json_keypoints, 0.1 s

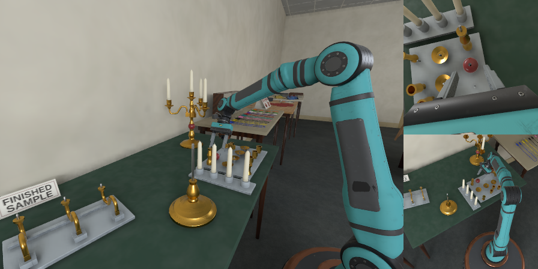R 726 56 82, -21 45 -87, 91 42 0, 58. Base. Camera 35 679 411, 77 -58 -28, -60 -80 1
{"arm": {"points": [751.1, 1.6, 185.8, 690.4, 39.7, 81.9, 761.5, 72.7, 82.0]}, "base": [0.0, 0.0, 0.000]}

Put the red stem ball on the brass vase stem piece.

{"arm": {"points": [747.4, 8.6, 171.2, 686.6, 46.7, 67.3, 757.7, 79.7, 67.4]}}
